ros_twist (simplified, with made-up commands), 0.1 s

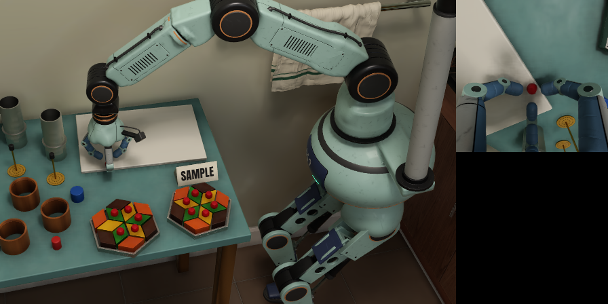R 589 -68 30, 0 0 -100, 87 50 0, 30, tips 0 -23 132, 20 12 133, -20 11 132. Base. Camera 638 1125 1248, -21 -68 -70, -97 22 8

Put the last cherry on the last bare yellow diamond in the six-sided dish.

twist: {linear: {x: 0.000, y: -0.001, z: -0.038}, angular: {x: 0.00, y: 0.00, z: 0.00}}
gripper: {position: 0.020}
thumb: {thumb_x: 0.000, thumb_y: 0.000, thumb_z: 0.000}
index: {index_x: 0.000, index_y: 0.000, index_z: 0.000}
middle: {middle_x: 0.000, middle_y: 0.000, middle_z: 0.000}
cmd_vel: {linear: {x: 0.000, y: 0.000}, angular: {z: 0.00}}
